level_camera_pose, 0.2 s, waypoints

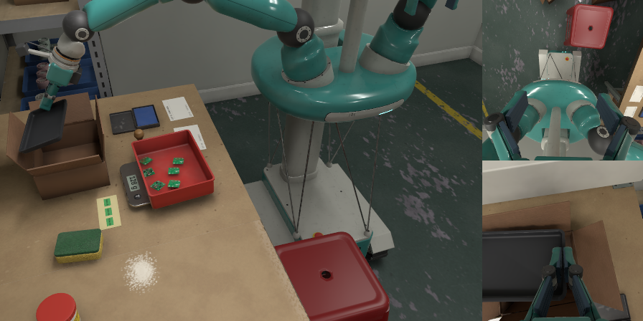R -497 610 933, -53 84 -11, -21 -1 98, 2. L 424 362 939, 0 100 0, -95 0 -32, 96. Camera 789, 1 65 76, 100 -1 0
R376652483447584489479499598002 L606591485500600500405500468096

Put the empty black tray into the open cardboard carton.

R376654484447584489477499597000
